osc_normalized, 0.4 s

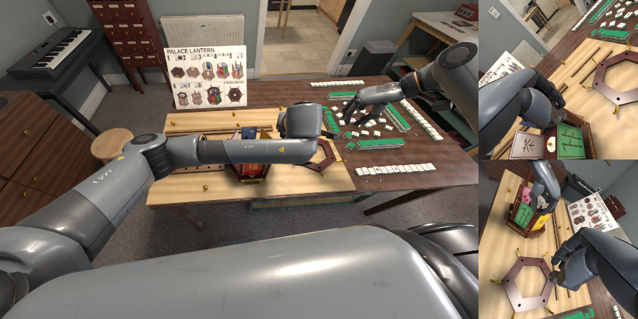R 452 -443 267, 1 0 -100, 57 82 1, 11, tips 17 33 123, 25 60 125, 6 60 124, -13 40 67. L 461 -228 208, 5 2 -100, -96 27 -5, 5, tips 17 -37 123, 24 -57 124, 6 -61 124, -14 -43 56. Base. Head -8 58. Camera 119 -11 646, 53 -8 -84, -14 -99 0

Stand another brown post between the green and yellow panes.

[0.000, 0.000, 0.000, 0.000, 0.000, 0.000, 0.78, 0.000, 0.000, 0.000, 0.000, 0.000, 0.000, 0.000, 0.000, 0.000, 0.000, 0.000, 0.000, 0.088, 0.113, -0.034, 0.003, -0.007, 0.003, 1.00, 0.000, 0.000, 0.000, 0.000, 0.000, 0.000, 0.000, 0.000, 0.000, 0.000, 0.000, 0.000, 0.000, 0.000, 0.000, 0.000, 0.000]
